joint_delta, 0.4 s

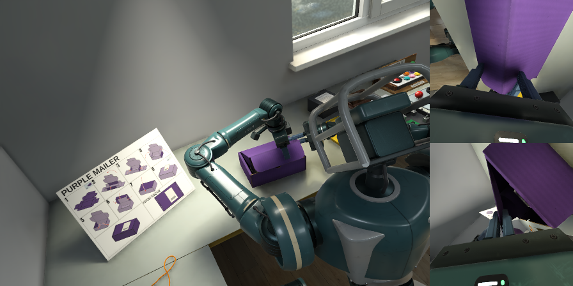R joints 65 44 -71 109 -91 26 -80, 503 2 921, 36 88 -31, -50 -9 -86, 7. L joints 103 29 -89 99 -78 82 -28, 457 43 938, 8 -21 -97, 98 -15 11, 72. Torso joints 273. Base. Camera -367 358 1698, 79 -6 -61, -22 -96 -19

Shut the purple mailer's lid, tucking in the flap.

R499500504503514500490498 L506516473567389455547478 B500500500
